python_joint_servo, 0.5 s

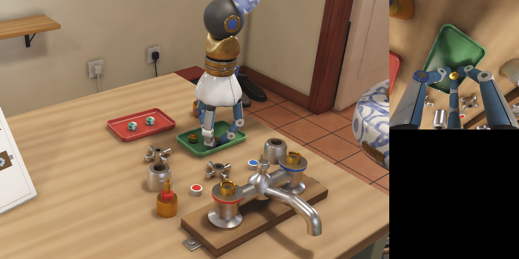R joints 29 37 15 107 -14 38 -106, 492 -134 18, 0 0 -100, -18 98 0, 14, tips 0 -15 146, 13 7 146, -13 7 146. Torso joints 492. Camera 970 633 556, -42 -76 -50, -88 47 4
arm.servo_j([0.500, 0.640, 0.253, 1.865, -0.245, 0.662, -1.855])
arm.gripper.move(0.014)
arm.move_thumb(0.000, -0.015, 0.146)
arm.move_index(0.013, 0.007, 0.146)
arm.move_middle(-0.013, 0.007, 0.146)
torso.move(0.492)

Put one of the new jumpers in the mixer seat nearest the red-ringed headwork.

arm.servo_j([0.443, 0.585, 0.286, 1.828, -0.230, 0.755, -1.819])
arm.gripper.move(0.000)
arm.move_thumb(0.000, -0.008, 0.142)
arm.move_index(0.004, 0.002, 0.141)
arm.move_middle(-0.004, 0.003, 0.141)
